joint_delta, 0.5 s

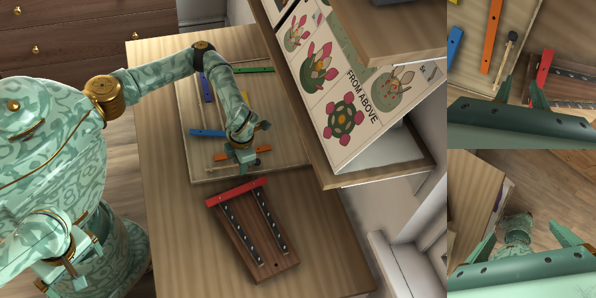R joints 134 38 -87 112 -103 125 -146, 417 -140 290, 0 0 -100, 0 -100 0, 110. L joints 99 75 -81 111 129 -115 133, 463 393 105, 0 -1 -100, 86 -52 1, 36. Torso joints 218. Base. Camera 867 -208 1206, -35 46 -82, 79 61 0

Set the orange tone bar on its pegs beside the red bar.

L458640513499477546277500 B500500500
